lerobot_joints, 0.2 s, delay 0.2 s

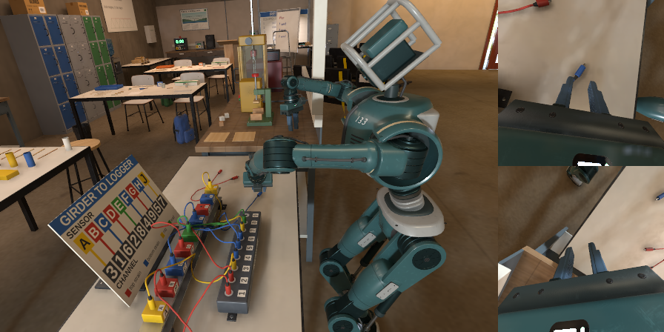R joints 97 90 -81 117 103 -107 69, 317 -411 218, -8 6 -99, 65 76 -1, 29. L joints 96 9 -121 86 -60 25 -30, 459 -113 56, 3 -62 -79, -100 -5 0, 29. Torso joints 368. Base. Camera 333 968 672, 14 -90 -42, -99 -12 -6
{"right_j1.pos": 96.8, "right_j2.pos": 90.3, "right_j3.pos": -80.6, "right_j4.pos": 116.8, "right_j5.pos": 102.9, "right_j6.pos": -107.0, "right_j7.pos": 69.3, "right_grip.pos": 26, "left_j1.pos": 96.1, "left_j2.pos": 9.2, "left_j3.pos": -121.2, "left_j4.pos": 86.5, "left_j5.pos": -60.3, "left_j6.pos": 24.6, "left_j7.pos": -30.0, "left_grip.pos": 26, "t1.pos": 367.6, "forward.pos": 0.0, "left.pos": 0.0, "turn_left.pos": 0.0}

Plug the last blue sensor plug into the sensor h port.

{"right_j1.pos": 96.8, "right_j2.pos": 90.2, "right_j3.pos": -80.6, "right_j4.pos": 116.8, "right_j5.pos": 102.9, "right_j6.pos": -107.0, "right_j7.pos": 69.3, "right_grip.pos": 26, "left_j1.pos": 86.6, "left_j2.pos": 3.8, "left_j3.pos": -115.5, "left_j4.pos": 74.1, "left_j5.pos": -58.6, "left_j6.pos": 30.8, "left_j7.pos": -41.7, "left_grip.pos": 26, "t1.pos": 367.6, "forward.pos": 0.0, "left.pos": 0.0, "turn_left.pos": 0.0}
